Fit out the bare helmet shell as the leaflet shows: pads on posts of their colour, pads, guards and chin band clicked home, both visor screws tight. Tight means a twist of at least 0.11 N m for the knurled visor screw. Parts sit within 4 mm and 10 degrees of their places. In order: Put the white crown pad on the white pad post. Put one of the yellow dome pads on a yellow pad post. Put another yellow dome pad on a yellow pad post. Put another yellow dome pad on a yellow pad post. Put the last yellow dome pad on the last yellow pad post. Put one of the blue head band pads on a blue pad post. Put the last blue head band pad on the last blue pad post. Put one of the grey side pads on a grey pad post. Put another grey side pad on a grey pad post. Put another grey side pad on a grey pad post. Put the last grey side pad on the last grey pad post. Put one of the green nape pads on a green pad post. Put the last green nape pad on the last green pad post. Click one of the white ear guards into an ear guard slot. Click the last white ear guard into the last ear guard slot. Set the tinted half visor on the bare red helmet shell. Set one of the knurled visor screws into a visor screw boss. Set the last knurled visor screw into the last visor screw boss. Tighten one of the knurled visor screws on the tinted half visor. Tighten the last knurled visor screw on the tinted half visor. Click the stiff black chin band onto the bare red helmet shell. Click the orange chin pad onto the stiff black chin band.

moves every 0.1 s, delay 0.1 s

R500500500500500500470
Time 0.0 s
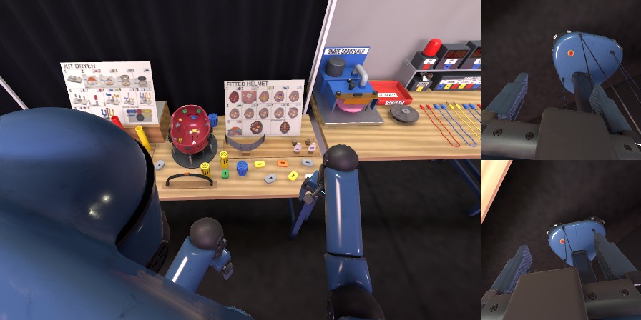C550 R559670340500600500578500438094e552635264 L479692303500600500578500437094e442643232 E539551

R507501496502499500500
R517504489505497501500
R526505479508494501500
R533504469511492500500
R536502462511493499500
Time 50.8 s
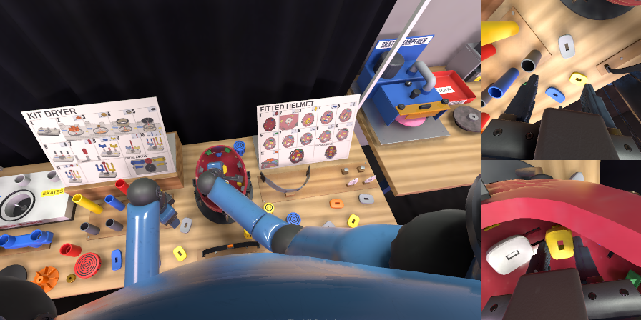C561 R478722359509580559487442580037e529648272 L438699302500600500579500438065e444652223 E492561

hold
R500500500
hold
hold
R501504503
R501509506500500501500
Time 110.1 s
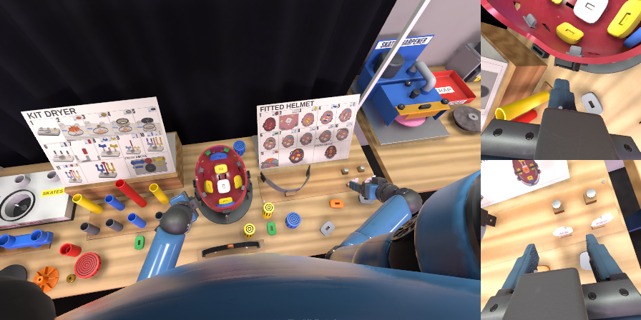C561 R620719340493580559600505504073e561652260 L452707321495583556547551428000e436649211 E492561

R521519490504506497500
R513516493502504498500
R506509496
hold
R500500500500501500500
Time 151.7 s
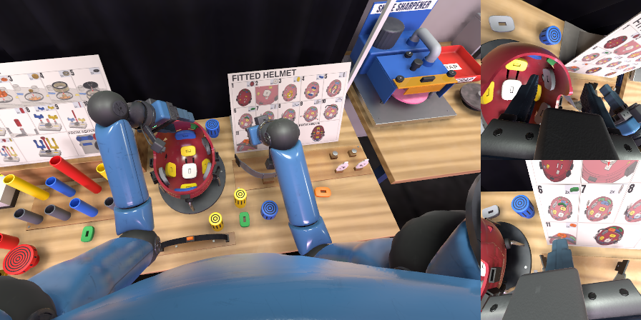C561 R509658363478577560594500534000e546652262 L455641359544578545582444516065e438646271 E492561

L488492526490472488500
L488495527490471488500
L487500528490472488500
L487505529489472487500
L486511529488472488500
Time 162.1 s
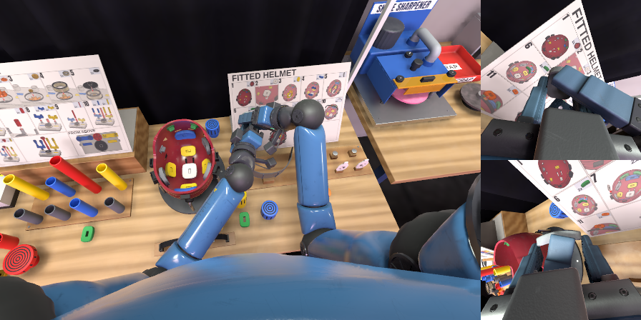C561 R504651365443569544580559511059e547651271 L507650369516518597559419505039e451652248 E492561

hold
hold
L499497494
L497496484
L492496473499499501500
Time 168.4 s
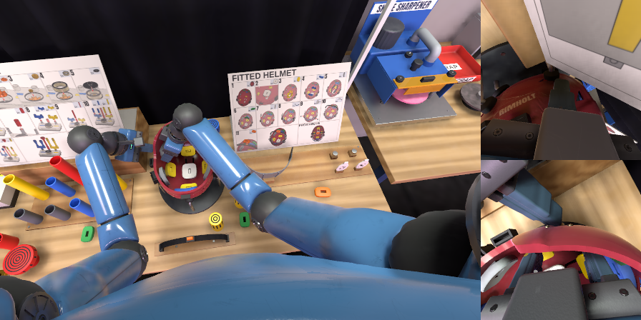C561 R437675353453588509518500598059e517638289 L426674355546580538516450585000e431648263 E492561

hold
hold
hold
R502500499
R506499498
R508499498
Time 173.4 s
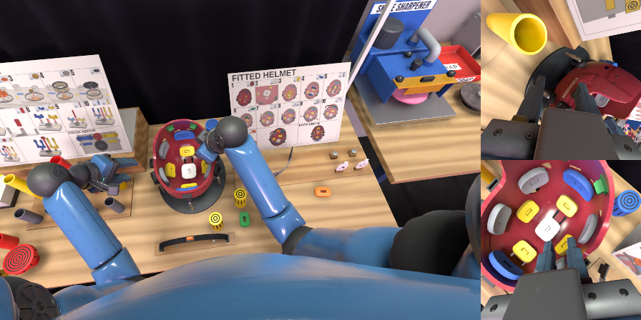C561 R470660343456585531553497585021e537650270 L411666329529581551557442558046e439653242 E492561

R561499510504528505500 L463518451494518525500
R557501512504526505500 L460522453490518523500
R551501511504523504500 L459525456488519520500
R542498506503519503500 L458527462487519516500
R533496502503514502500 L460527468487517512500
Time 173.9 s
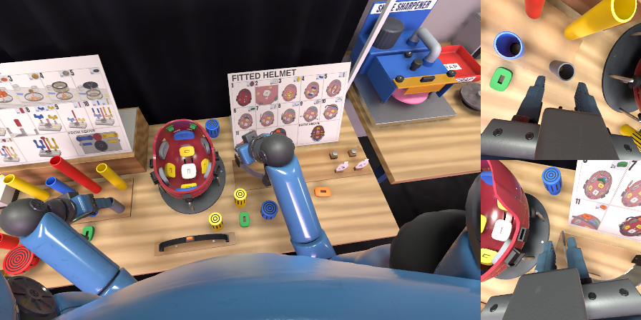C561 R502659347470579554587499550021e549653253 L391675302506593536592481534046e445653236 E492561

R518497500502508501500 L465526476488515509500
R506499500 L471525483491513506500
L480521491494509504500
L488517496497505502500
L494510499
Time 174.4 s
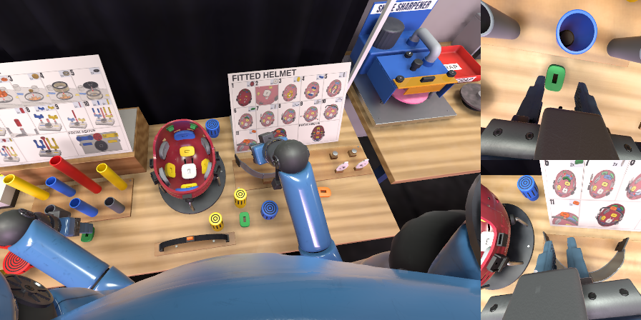C561 R511658348476577560593500538021e551653248 L374689290499598518599499510046e441653239 E492561

L499503499499500501500
hold
hold
L500510500
L501520500500501500500
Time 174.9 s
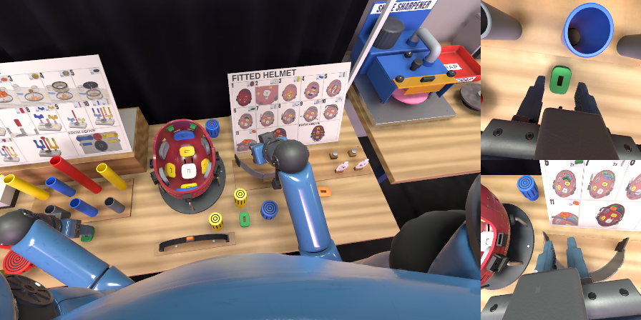C561 R511658348476577560593500538021e551653248 L373692290498599517600500509046e440653239 E492561

L501520500
L500515500
L500508500
hold
hold
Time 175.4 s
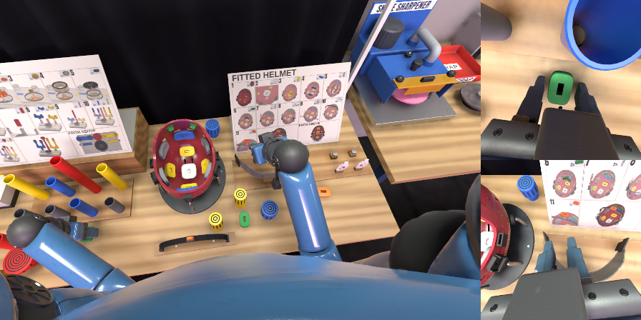C561 R511658348476577560593500538021e551653248 L373700290498599517600500508046e442653238 E492561

R500500500500500500540 L501500499500500500460
R500500500500500500540 L500500499500500500460
R500500500500500500540 L500499500500500500460
R500500500500500500540
R500499500500500500533
L500500500500500500466
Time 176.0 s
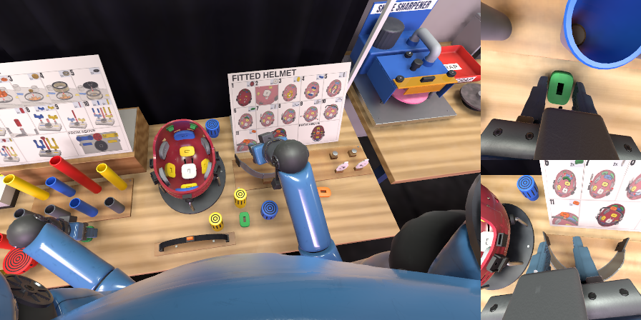C561 R511658348476577560593500538043e551653248 L373700290498599517600500508034e442653238 E492561

hold
hold
R498499500500501501500 L500498500
R487495500498503504500 L502489499501499498500
R475488500496506507500 L505478499502497497500
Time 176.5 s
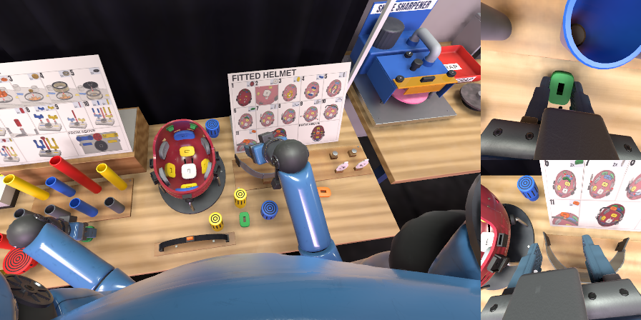C561 R511657348476576560593501537062e551653249 L373700290498599517600500508033e442653238 E492561

R465481498494509510500 L514468501506493493500
R458475494492511512500 L524460505511488488500
R455471490492513513500 L529455514515487489500
R454469488492515514500 L531453525517489492500
R453469488492518515500 L531455534518491495500
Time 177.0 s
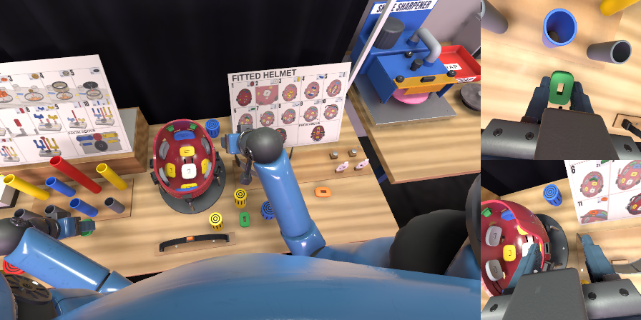C561 R491646345471578556596522518062e543652262 L382681292508594533596484522033e444653237 E492561

R452471489493520516500 L530458541518492497500
R452477492494518517500 L530461545519493498500
R454483495495515517500 L531463546520494498500
R459491497495512515500 L532465547522495497500
R465498500496508511500 L535467547522496496500
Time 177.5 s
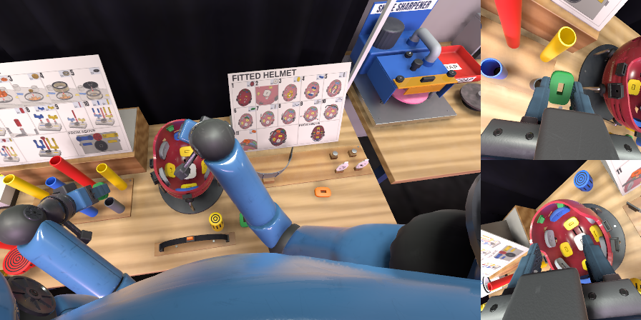C561 R465632340467576556585550483062e526647273 L399659314505577563591470528033e449652232 E492561

R475504503498504507500 L538468546523497494500
R484507504499501505500 L540471545523498492500
R492505503 L544475543524498490500
L547480540524498488500
L549488534523498486500
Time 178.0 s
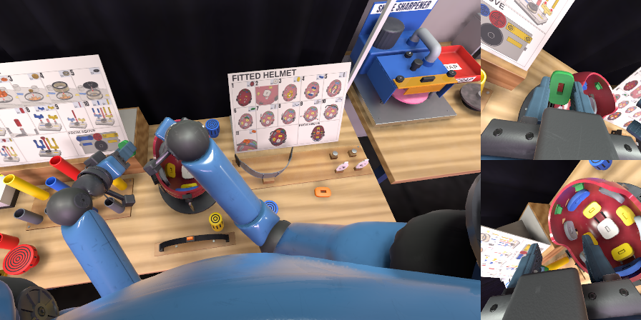C561 R452634341462574556576559473062e521645274 L420642339508544589584449517033e451651224 E492561

L549495526522498485500
L545501515519499485500
L538504506515500485500
L528502500511500487500
L519497498507501491500
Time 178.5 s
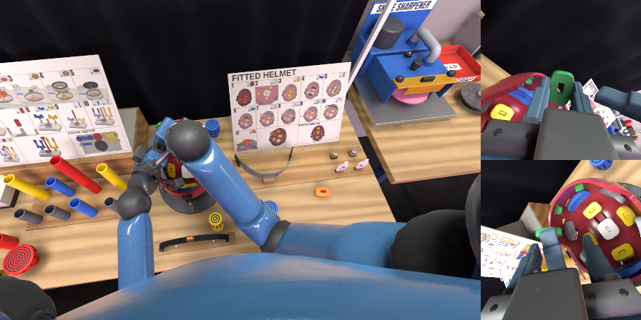C561 R452634341462574556576559474062e521646274 L445640351512506599566425496033e445650214 E492561

L510497498503501495500
hold
hold
L500499500
hold
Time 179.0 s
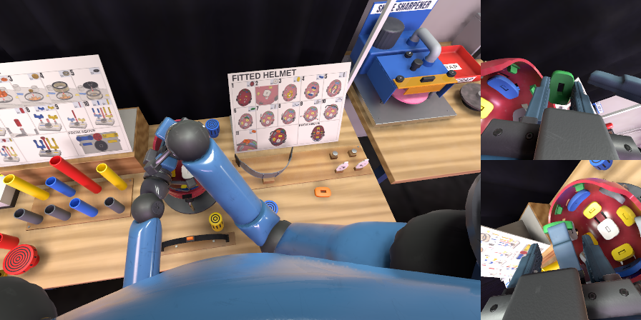C561 R452634341462574556576559474062e521646274 L450639350513499599559420491033e443649213 E492561

hold
R496505504
R493510508
R492512510
R492512510
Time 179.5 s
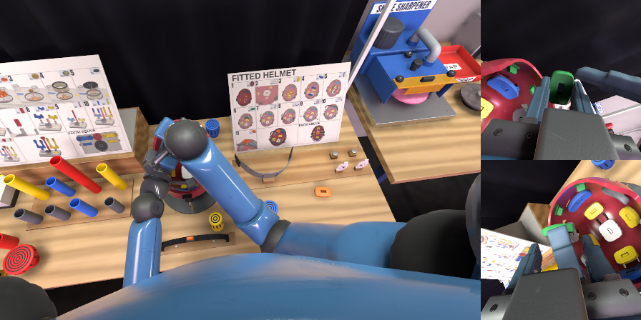C561 R450637344462574556576559474062e521645274 L450639350513499599559420491033e443649213 E492561

R494510508
R497507505
R499504502
hold
hold
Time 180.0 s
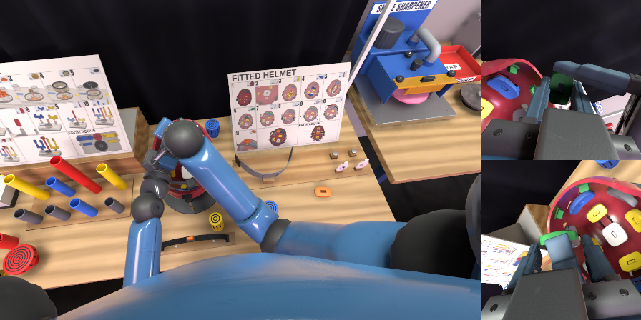C561 R448641347462574556576559474062e521645275 L450639350513499599559420491033e443649213 E492561

hold
R500499500500500500460
R500499500500500500460
R500500500501500500460
R500500500501500500460
R500500500500501500490
R499500500499501500490
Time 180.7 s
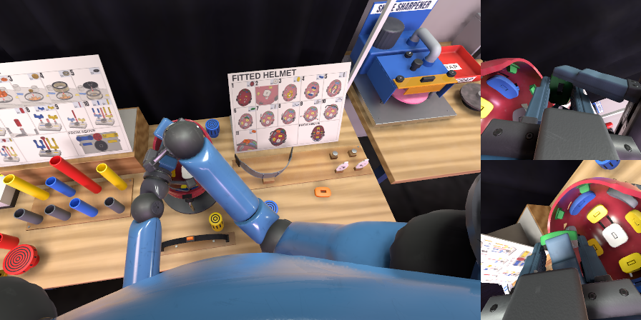C561 R448641347462573556576560474049e521645274 L450639350514499599559420491033e443649213 E492561

R499500500499500500490
L499500500501499500500
R500500500500501500500
hold
hold
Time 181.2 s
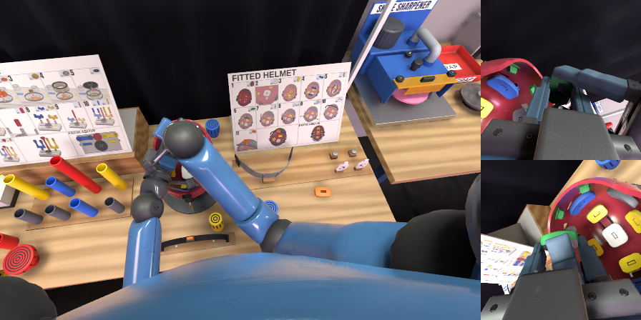C561 R448641347462573556576560474049e521645274 L450639351514499599559420491033e443649213 E492561

hold
hold
L499500500501499500513
hold
hold
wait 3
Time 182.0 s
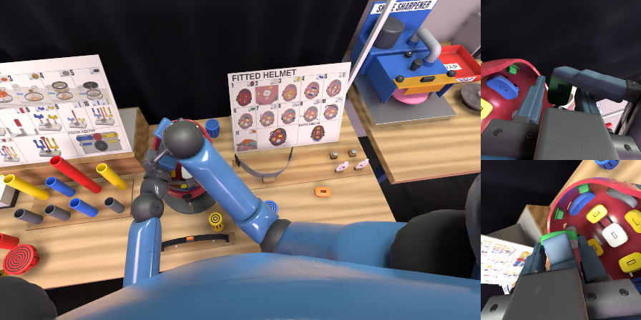C561 R448641347462573556576560474049e521645274 L450639351513498599559420491046e443649213 E492561

L500500494
L498500483
L491503475499499503500
L479506471498497507500
R502497496500499499500 L468505481497497514500
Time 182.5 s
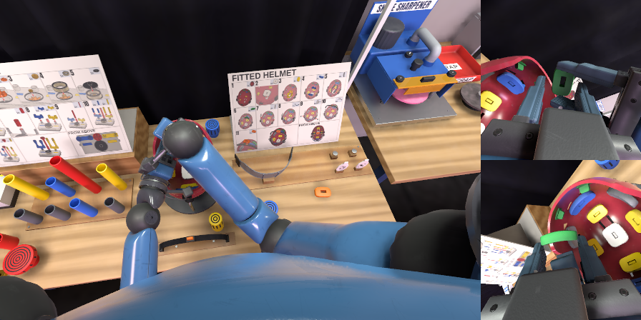C561 R448641347462573556576560474049e521645274 L447640343512500599562422492046e444647206 E492561

R507492492 L459501501494499523500
R511497493503495496500 L460498516492504529500
R512512500508488491500 L468496521491510530500
R510523507512482488500 L477497520490514528500
R505525511514479487500 L483499517489516527500
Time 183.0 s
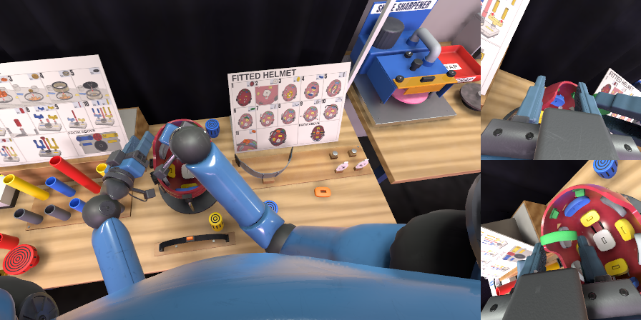C561 R452643345461572557584553489049e524647272 L428640346516518597590458493046e452650216 E492561

R499523513514477486500 L486501515488517526500
R494521515514476485500 L488503514487518525500
R491518515514477486500 L489506516486519523500
R489515514512478486500 L491507518485520522500
R490514513510481487500 L494508521484521522500
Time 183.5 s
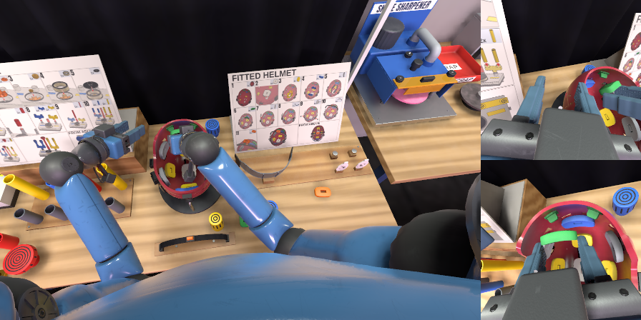C561 R450655353455568558588526539049e530649270 L420641355531551580593498465046e438652245 E492561

R491515511507484488500 L499509525484522521500
R493516509505488490500 L506511528484522518500
R494516507503493494500 L514513530485522516500
R496512504501497497500 L520515529487520513500
L523518523490516510500
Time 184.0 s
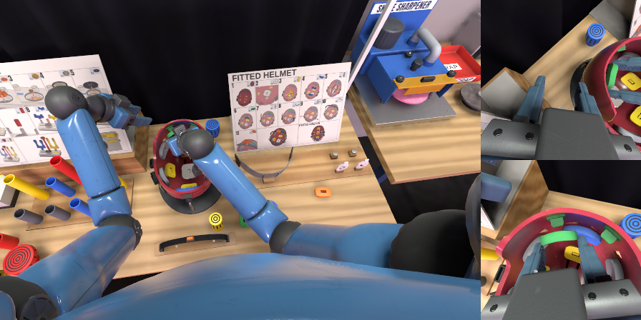C561 R446663358454571554580505560049e528647274 L423648370535582546568512427046e427642276 E492561

R501500500 L521518515493512507500
L517516507496507504500
L511511502498504502500
hold
L500500500
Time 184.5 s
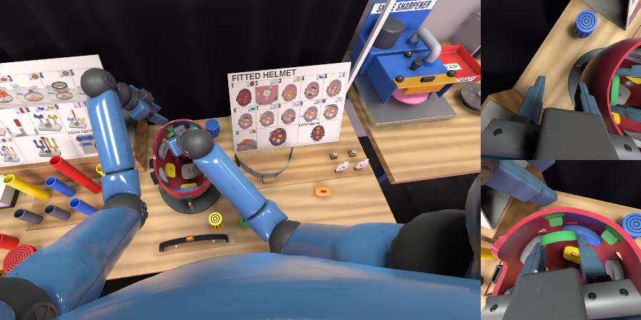C561 R446664358454571554579505561049e527647274 L432656376533589531553510416046e430637287 E492561

hold
hold
R497498504500499500500 L505502493500499500460
R494497508500498500500 L510504487500499500460
R494497508 L511504487500500500460
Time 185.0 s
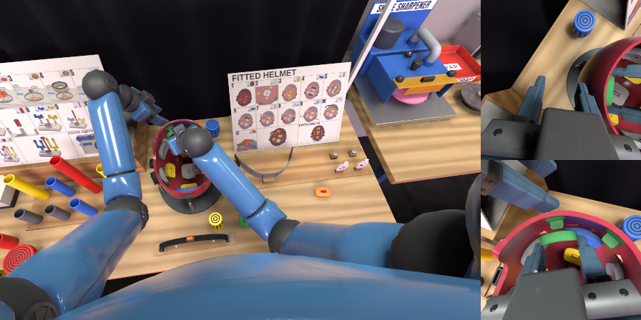C561 R445664360454571553579505561049e527647275 L434657374533589532554510416046e431638286 E492561

R495497506 L509504489
R497498504 L508505490498501500460
L504503495499501500475
R499498501
hold
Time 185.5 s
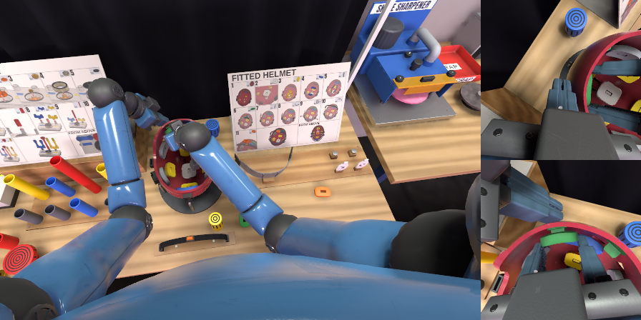C561 R443663362454571553578505562049e524646278 L436658371532589532554511416002e433641282 E492561

hold
hold
hold
R497499504500500500500 L503501497
R495498507499500499500 L505502494
R494499508 L505503495
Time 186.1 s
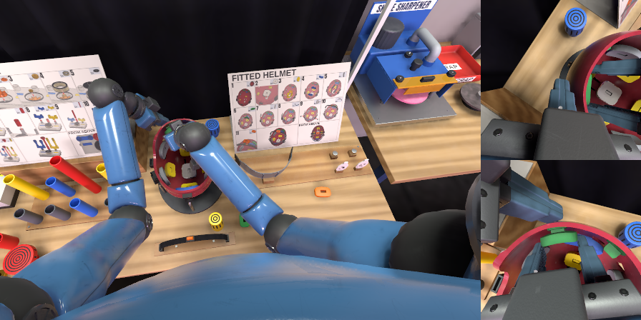C561 R443663362454571553578505562049e524645278 L437658370532589532554511416000e433641281 E492561

R493500509 L505503495
R492500510 L506504494
R491500511 L507504493
R492500511
hold
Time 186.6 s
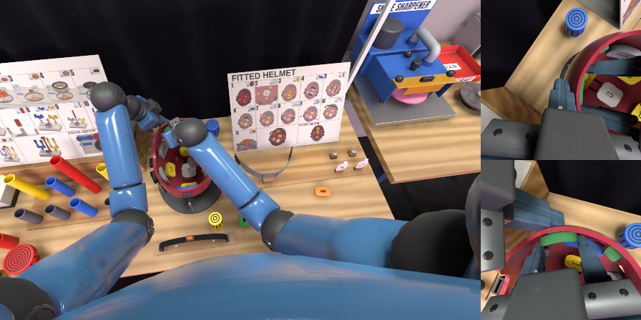C561 R442663363455573551578505562049e522644280 L437658370530589535555514418000e434642280 E492561

R495500507 L505503495
R497499504 L503502498
R499499502 L501501500
R500498500 L499500501
R500498499 L499500501
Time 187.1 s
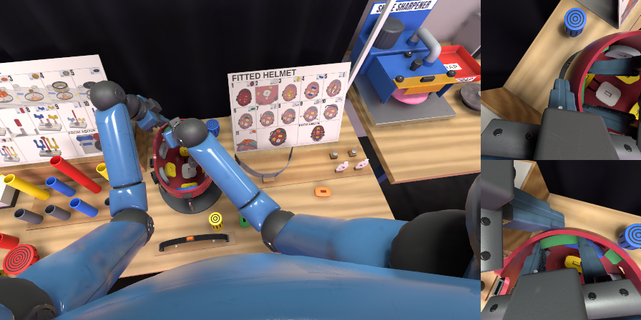C561 R442663363455573551578505562049e523644279 L438658370531589533554512417000e434642280 E492561

hold
R500499500 L500499500
hold
hold
R501499499 L498499502501500500500
R502499498 L497497504
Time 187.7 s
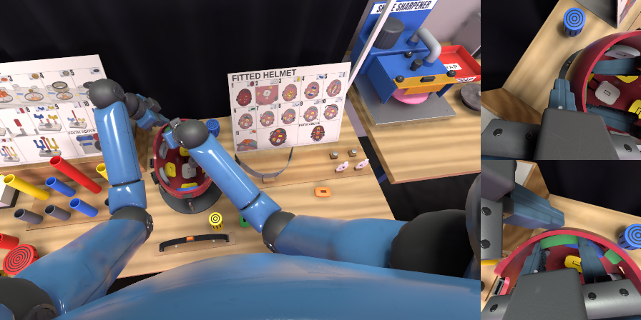C561 R442663363454572552578505562049e523645279 L437658370532589532554511416000e433641281 E492561

R501500498 L498497503501500500500
L499499500
hold
hold
hold
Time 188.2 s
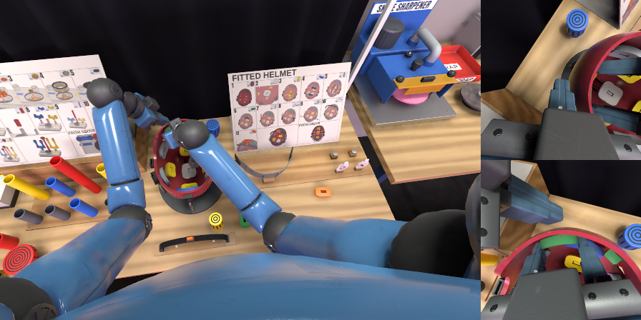C561 R443662363454572552578505562049e523645278 L436658371532589533554512416000e433641281 E492561

hold
R501501498500499500510
R501500498500499500506
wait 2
R504499496499501500500 L497497502500499500500
R508496489 L491492505501498500500
